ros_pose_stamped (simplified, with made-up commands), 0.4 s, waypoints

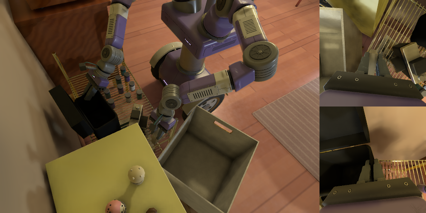R 688 103 575, 71 12 -70, 17 -99 0, 12. L 487 396 532, 27 9 -96, 30 -95 0, 24. Camera 676 674 1287, -30 -44 -85, -87 49 6
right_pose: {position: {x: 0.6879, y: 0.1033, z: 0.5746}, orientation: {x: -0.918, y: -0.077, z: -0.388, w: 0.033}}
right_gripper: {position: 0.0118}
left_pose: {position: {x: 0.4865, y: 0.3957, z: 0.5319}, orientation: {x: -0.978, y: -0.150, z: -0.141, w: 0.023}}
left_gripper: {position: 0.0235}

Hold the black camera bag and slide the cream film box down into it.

right_pose: {position: {x: 0.6880, y: 0.1033, z: 0.5746}, orientation: {x: -0.918, y: -0.079, z: -0.387, w: 0.031}}
right_gripper: {position: 0.0081}
left_pose: {position: {x: 0.4865, y: 0.3957, z: 0.5479}, orientation: {x: -0.978, y: -0.150, z: -0.140, w: 0.023}}
left_gripper: {position: 0.0212}
